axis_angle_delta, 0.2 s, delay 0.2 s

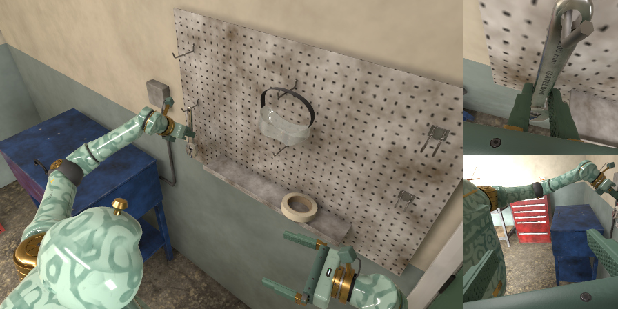R 369 -160 1305, -18 98 -9, 98 19 12, 110. L 653 406 1211, 75 -3 -66, 5 -99 9, 20. Camera -2 -331 1939, 59 48 -65, 63 -78 0

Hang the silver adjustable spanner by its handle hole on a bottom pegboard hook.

right position: 0.0 -0.1 0.0
left position: 0.0 0.2 0.0; rotation: 0.85 -0.34 -0.41 1.2; gripper: 0.0
